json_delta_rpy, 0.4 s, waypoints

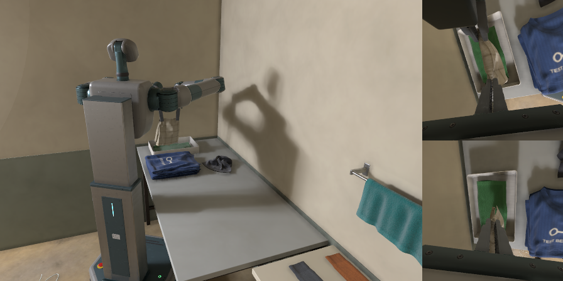R 660 -96 291, 18 16 -97, -91 -35 -23, 10. L 603 8 290, 24 -1 -97, -90 -38 -22, 4. Base. Camera -1301 -747 900, 92 18 -36, 20 -98 2

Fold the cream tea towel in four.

{"right": {"position": {"x": -3.4, "y": -29.8, "z": 13.1}, "rotation": {"roll": 2.7, "pitch": 0.7, "yaw": -15.0}, "grip": 0.04}, "left": {"position": {"x": 25.7, "y": -24.8, "z": 14.0}, "rotation": {"roll": 2.5, "pitch": 0.3, "yaw": -15.3}, "grip": 0.04}, "base": {"forward": 0.0, "left": 0.1, "turn_left": 0.0}}
